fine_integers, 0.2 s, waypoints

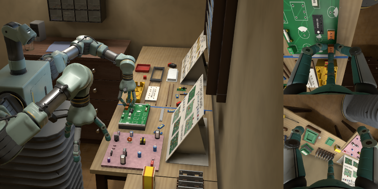R 386 -318 318, 0 0 -100, 0 100 0, 142, tips 0 -82 147, 71 41 147, -71 41 147. L 387 483 34, 0 -6 -100, -86 -50 3, 20, tips 0 19 147, 16 -9 147, -15 -8 147. Base. Camera 708 -1236 984, -12 88 -46, 99 14 0
38573,-31829,31811,4,-31394,-6,14210,0,-8183,14668,7070,4081,14674,-7070,4080,14674,38706,48251,3394,26763,-15393,477,1993,0,1873,14702,1599,-924,14684,-1467,-797,14677,0,0,0

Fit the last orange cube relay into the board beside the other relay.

38576,-31813,31815,4,-31385,-6,14210,0,-8180,14669,7067,4080,14675,-7068,4079,14675,38645,48262,3621,26767,-15391,478,2149,0,1860,14693,1618,-923,14667,-1614,-842,14702,12,-9,-2
